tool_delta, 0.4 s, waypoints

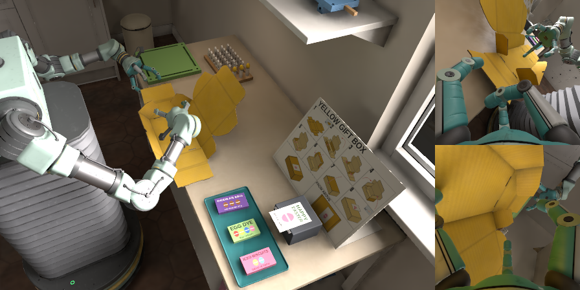R -165 941 1007, -32 52 79, -22 -85 48, 138, tips 0 -105 130, 55 32 147, -55 32 147. L -285 942 1221, 74 29 -61, -3 -89 -46, 76, tips 0 -28 102, 47 -27 147, -41 -37 140. Base. Camera 1036, 1 74 67, 100 -2 0

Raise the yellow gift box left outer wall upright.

R504494507495501502503t500491495i501500500m499500500 L521532521492473465499t500500500i500500500m501501500 B500500500
